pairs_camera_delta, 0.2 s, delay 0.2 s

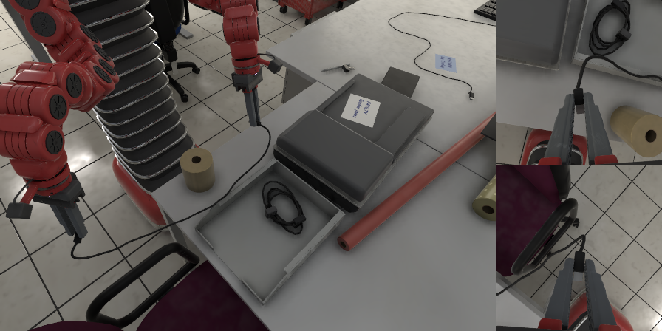R -366 139 618, -6 77 64, -98 -15 9, 14. L 18 -125 800, 14 81 57, -45 57 -69, 12. Camera 730, 2 -60 -80

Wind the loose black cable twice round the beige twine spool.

R: position x=+10 y=-38 z=+26 rotation rx=-6.4 ry=-9.2 rz=-10.4 grip=-14 | L: position x=+0 y=-3 z=+2 rotation rx=-0.1 ry=+0.1 rz=-0.2 grip=-12
